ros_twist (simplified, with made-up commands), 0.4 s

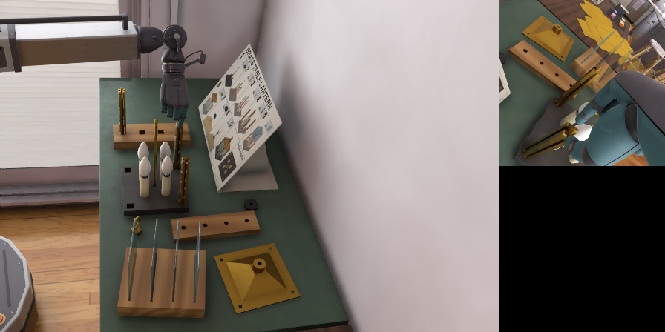R 798 -144 994, -1 0 -100, -18 -98 0, 3, tips 16 31 122, 16 65 123, 7 33 70, -8 28 65, -17 31 57. Base. Camera 410 -1237 1906, 38 64 -67, 91 -39 15

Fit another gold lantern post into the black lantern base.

twist: {linear: {x: -0.046, y: 0.078, z: 0.094}, angular: {x: 0.00, y: 0.00, z: 0.00}}
gripper: {position: 0.015}
thumb: {thumb_x: -0.003, thumb_y: -0.010, thumb_z: 0.000}
index: {index_x: -0.002, index_y: 0.009, index_z: 0.000}
middle: {middle_x: 0.000, middle_y: 0.008, middle_z: 0.033}
ring: {ring_x: -0.004, ring_y: 0.005, ring_z: 0.023}
little: {little_x: -0.004, little_y: 0.002, little_z: 0.028}
cmd_vel: {linear: {x: 0.000, y: 0.000}, angular: {z: 0.000}}
